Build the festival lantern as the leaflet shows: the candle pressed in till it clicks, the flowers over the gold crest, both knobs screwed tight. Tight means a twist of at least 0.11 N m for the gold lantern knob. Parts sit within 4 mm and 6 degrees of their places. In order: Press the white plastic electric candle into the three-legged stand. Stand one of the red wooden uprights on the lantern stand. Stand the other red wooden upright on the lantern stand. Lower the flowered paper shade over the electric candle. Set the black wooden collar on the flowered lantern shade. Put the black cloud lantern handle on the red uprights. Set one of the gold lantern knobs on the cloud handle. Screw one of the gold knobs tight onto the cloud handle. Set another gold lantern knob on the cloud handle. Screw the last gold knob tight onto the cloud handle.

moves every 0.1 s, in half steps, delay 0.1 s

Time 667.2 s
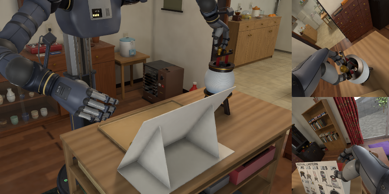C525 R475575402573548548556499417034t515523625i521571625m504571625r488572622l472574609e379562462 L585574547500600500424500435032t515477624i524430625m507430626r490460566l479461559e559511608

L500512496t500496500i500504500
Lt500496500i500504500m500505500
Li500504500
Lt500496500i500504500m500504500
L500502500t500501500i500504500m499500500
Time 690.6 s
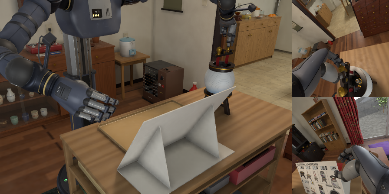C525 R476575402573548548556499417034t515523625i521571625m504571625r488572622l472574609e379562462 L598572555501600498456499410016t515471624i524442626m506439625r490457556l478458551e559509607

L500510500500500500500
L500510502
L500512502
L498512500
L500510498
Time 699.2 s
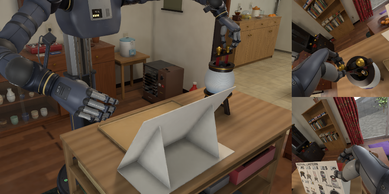C525 R475575402573548548556499417034t515523625i521571625m504571625r488572622l472574609e379562462 L597576556500600501429499571015t516468624i524437625m506437625r490459557l479460552e552519647

L502502500498576500500
L500502500498576500500t499484495r499499499l500499499
L500502500500578500500
Re498494498 L502502500500580500500e518522460
L502502498500588500500
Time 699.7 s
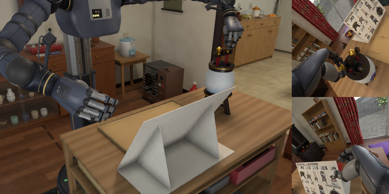C525 R476575402573548548556499417034t515523625i521571625m504571625r488572622l472574609e379562462 L598576556500600501494499600016t516468624i524437625m506437625r490458556l478458551e553521646

L500504500500600500500
L500504498500606500500
L500502498500606500500
L500502500502576500500
L498502500502534500500
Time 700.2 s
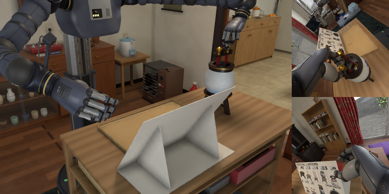C525 R476576402573549548556499417034t515523625i521571625m504571625r488572622l472574609e379561462 L598576556500600499575501566016t516468624i524437625m506437625r489458556l478458551e559526623

hold
hold
hold
hold
hold
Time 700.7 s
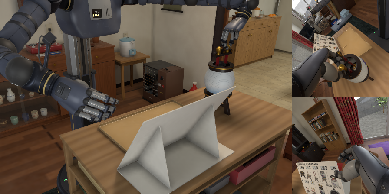C525 R476575402573548548556499417034t515523625i521571625m504571625r488572622l472574609e379561462 L598576556500600500580500560016t516468624i524437625m506437625r489458556l478458551e560526617

hold
L500500500500498500500t499489497i499505499m500505498
L500498502500494500500t500497500i500501500m500501500
L500494500500488500500t500501500i500499500m500499500
L500490500500476500500t500502500i500498500m500498500
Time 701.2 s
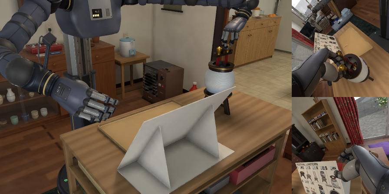C525 R476576402573548548556499417034t515523625i521571625m504571625r488572622l472574609e379561462 L598575556500600500578500562017t515469625i524436626m506436626r489458556l478458551e560526618

L500494500500442500500t500503499i500496499m500497499e491486569
L500500502500408498500t500506500i500495500m500495500r500500501l500500501
L498502504500396500500t500507500i500494500m500495500r500500503l500502504
L498500502498398500500t500505500i500497500r500501503l500501503
L498502498498406498500r500502507l501501504
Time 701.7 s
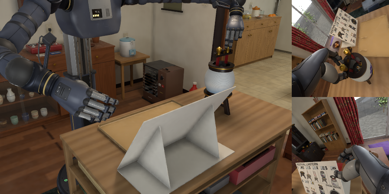C525 R475575402573548549556499417034t515523625i521571625m504571625r488572622l472574609e379562462 L598574557500600501520499598030t515475625i524430625m506430625r490458558l478459553e556524637

L498502496498416498500r500500504
L500502498498420500500r500500503l501502504
L500502500500422500500r500500502l501501504e490488519
L498502500500422500500r500500502l501501503
L500502500500420500500r500500502
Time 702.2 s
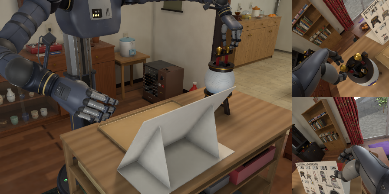C525 R475575402573548548556499417034t515523625i521571625m504571625r488572622l472574609e379561462 L598574556500600501445499583032t515477624i524430625m506430625r490459563l479461558e552522649

L500502500500414500500r500500502l500500501
L502502498500408500500
L502504498500402500500r500501501
L500502498502394500500e528492421
Re500504502 L500502498502390500500
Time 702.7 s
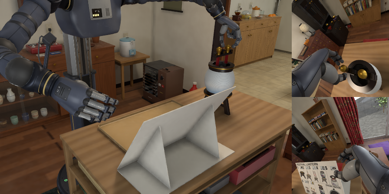C525 R475575402573548548556499417034t515523625i521571625m504571625r488572622l472574609e379561462 L598574556499600499401500513032t515477624i524430625m506430625r490460566l478461560e555522642

L502502498502388500500
Re502500498 L500504500502388502500e517498398
L498502500502392502500
L498502500502426502500e503490431
L496502500502470502500
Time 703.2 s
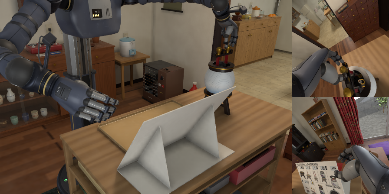C525 R476576402573548548556499417034t515523625i521571625m504571625r488572622l472574609e379562462 L598574556500600499435500424032t515477624i524430625m506430625r490460566l478461560e560522616

L498500502
hold
hold
hold
L500508496t500495500i500504500m500505500
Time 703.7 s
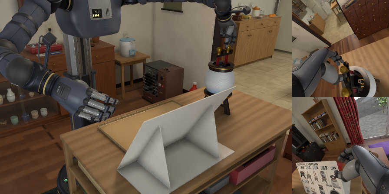C525 R476575402573548548556499417034t515523625i521571625m504571625r488572622l472574609e379562462 L598574556500600500440500420032t515477624i524430625m506430625r490460566l478461560e560521613

L498514496
Lm500505500e500490496
L500504502t500496500i500504500m500505500
Lt500496500i500504500m500505500
Lt500496500i500504500m500505500
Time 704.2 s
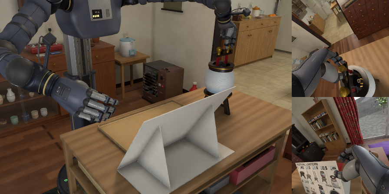C525 R475576402573548548556499417034t515523625i521571625m504571625r488572622l472574609e379563462 L598576556500600500440500420021t515472624i524435625m506436626r490460566l478461560e560520612

Lt500501500i500504501m500500499
L500502500500504500500i500504500m500500499
L500502500500520500500i500505500
L500502500500540500500i500507500e499486530
L500502502500570500500t500496499i499501500m500501500
